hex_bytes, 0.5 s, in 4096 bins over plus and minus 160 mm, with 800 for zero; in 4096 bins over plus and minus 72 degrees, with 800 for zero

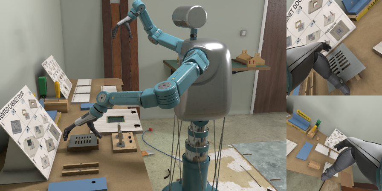R -134 154 1815, 0 100 0, -100 0 10, 96, tips 15 -12 123, 21 106 124, 4 106 125. L -272 559 1141, -3 100 -1, 99 3 16, 96, tips 15 31 111, 21 -123 113, 4 -124 113. Base. Camera 602, 0 29 96, 100 -1 0

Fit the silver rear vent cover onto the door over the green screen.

8008008008008008000008008008008008008008008008007FD80B8D6800800800000800800800800800800800800800800800800
